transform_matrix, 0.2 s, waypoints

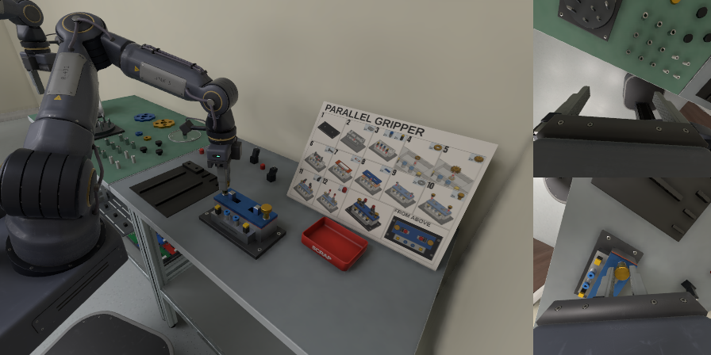R 351 -368 102, 1 0 -100, 97 25 1, 25. L 434 297 230, 0 0 -100, 0 -100 0, 110. Base. Camera -172 -666 494, 80 28 -53, 35 -94 4
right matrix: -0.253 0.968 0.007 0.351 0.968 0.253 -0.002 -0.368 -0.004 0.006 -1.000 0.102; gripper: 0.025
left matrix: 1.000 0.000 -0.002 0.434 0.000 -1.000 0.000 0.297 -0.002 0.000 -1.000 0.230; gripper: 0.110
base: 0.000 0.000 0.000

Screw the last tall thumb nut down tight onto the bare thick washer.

right matrix: -0.253 0.967 0.006 0.351 0.967 0.253 -0.002 -0.368 -0.004 0.006 -1.000 0.103; gripper: 0.040
left matrix: 1.000 0.000 -0.003 0.434 0.000 -1.000 0.000 0.297 -0.003 0.000 -1.000 0.230
